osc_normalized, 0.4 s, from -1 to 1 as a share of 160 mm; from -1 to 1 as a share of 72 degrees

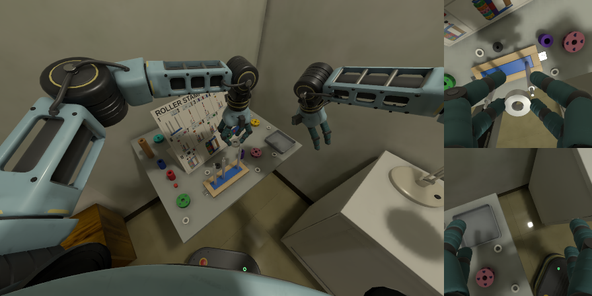R 552 -260 211, 19 -40 -89, -90 -43 0, 112, tips 19 -66 131, 19 66 131, -19 66 131, -19 -66 131. L 493 10 203, -1 2 -100, 41 -91 -2, 25, tips 19 21 131, 19 -21 131, -19 -22 131, -19 22 131. Base. Head 7 51. Camera 130 8 592, 62 8 -78, 12 -99 0

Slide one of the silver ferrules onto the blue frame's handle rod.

[0.000, -0.003, -0.001, 0.000, 0.000, 0.000, -1.00, 0.000, 0.000, 0.000, 0.000, 0.000, 0.000, 0.000, 0.000, 0.000, 0.000, 0.000, 0.000, 0.009, -0.053, -0.020, -0.004, 0.000, 0.006, 0.54, 0.000, 0.000, 0.000, 0.000, 0.000, 0.000, 0.000, 0.013, 0.003, 0.000, 0.000, 0.000, 0.000, 0.000, 0.000, 0.000, 0.000]
